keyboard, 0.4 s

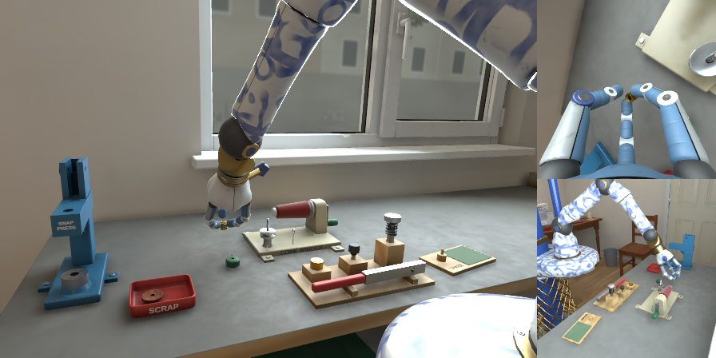R -93 255 726, -19 79 59, 24 62 -75, 15, tips 0 -14 146, 13 8 147, -14 8 147. Base. Camera 325, 1 22 98, 100 -3 0

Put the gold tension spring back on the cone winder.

> d50 r51 s17 e4 x3 middle 1 -1 -1
